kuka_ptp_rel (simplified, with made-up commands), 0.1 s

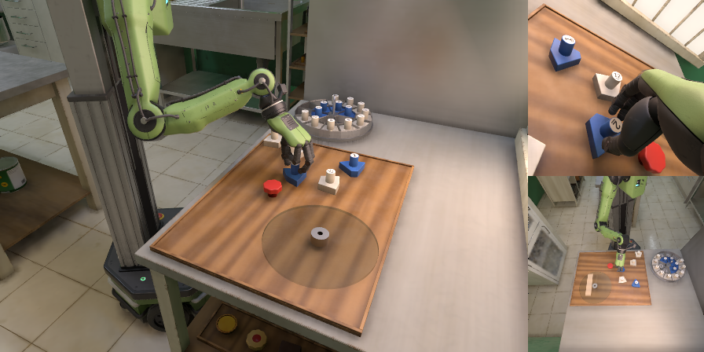R joints 0 28 112 -88 52, 457 -356 55, 0 0 -100, 70 -72 0, 34, tips 15 22 125, 24 71 125, 7 71 126, -10 41 66. Torso joints 725. Base. Camera 320 -1169 568, 6 83 -56, 100 -7 -1

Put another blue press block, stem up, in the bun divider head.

PTP_REL {A1 0.11, A2 -0.05, A3 -0.18, A4 0.07, A5 -0.07}
GRIP(34.0)
